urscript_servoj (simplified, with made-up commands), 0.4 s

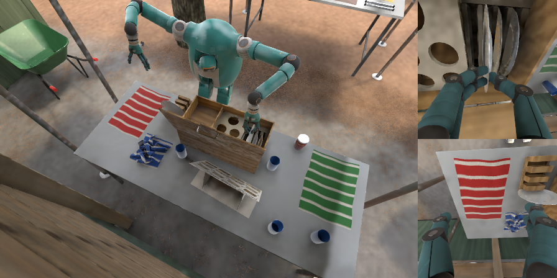R joints 76 113 -54 124 108 -84 -56, 341 -400 365, 19 -1 -98, 0 100 0, 126, tips 0 -75 146, 12 74 147, -12 74 147. L joints 79 95 -76 105 -94 70 120, 464 455 250, 26 14 -96, 1 99 14, 0, tips 0 9 144, 12 -6 146, -12 -6 146. Torso joints 487. Base. Camera 1177 551 1382, -43 -23 -87, -42 91 -3
right: servoj([1.3312, 1.9646, -0.9426, 2.1570, 1.8936, -1.4613, -0.9735])
right: rq_move(0)
right: set_thumb([0.000, -0.075, 0.146])
right: set_index([0.012, 0.074, 0.147])
right: set_middle([-0.012, 0.074, 0.147])
left: servoj([1.3772, 1.6498, -1.3288, 1.8402, -1.6468, 1.2278, 2.1031])
left: rq_move(255)
left: set_thumb([0.000, 0.009, 0.144])
left: set_index([0.012, -0.006, 0.146])
left: set_middle([-0.012, -0.006, 0.146])
set_torso([0.487])
set_base([0.000, 0.000, 0.0000])

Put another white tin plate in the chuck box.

left: servoj([1.3448, 1.6337, -1.3424, 1.8570, -1.7013, 1.1941, 2.1432])
left: set_thumb([0.000, -0.016, 0.129])
left: set_index([0.012, 0.016, 0.134])
left: set_middle([-0.012, 0.014, 0.134])
